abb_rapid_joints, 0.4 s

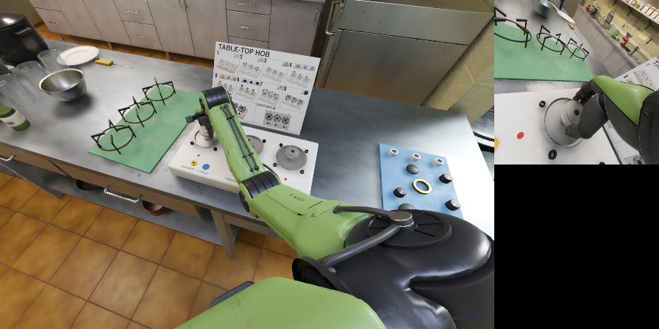R joints 40 -1 72 -74 -1, 688 -144 107, 0 0 -100, 100 3 0, 50, tips 15 14 124, 24 79 126, 6 78 125, -10 43 56. Torso joints 807. Base. Head -26 54. Camera 116 -32 672, 52 -25 -81, -44 -90 0
MoveAbsJ [39.7,-1.0,71.5,-74.4,-1.2], vmax, fine, tool0;
g_MoveTo 49.7;
Set_thumb [15.0,14.0,124.1];
Set_index [23.7,79.1,125.6];
Set_middle [5.6,78.2,125.1];
Set_ring [-10.0,42.9,55.8];
Set_torso [806.9];
Set_base [0.0,0.0,0.0];
Set_head [-25.9,54.5];

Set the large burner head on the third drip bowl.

MoveAbsJ [39.3,-1.0,70.5,-73.0,-1.3], vmax, fine, tool0;
g_MoveTo 35.0;
Set_thumb [17.3,49.2,114.3];
Set_index [21.9,60.5,122.3];
Set_middle [6.1,60.6,120.1];
Set_ring [-10.0,43.0,55.8];
Set_head [-25.8,54.5];
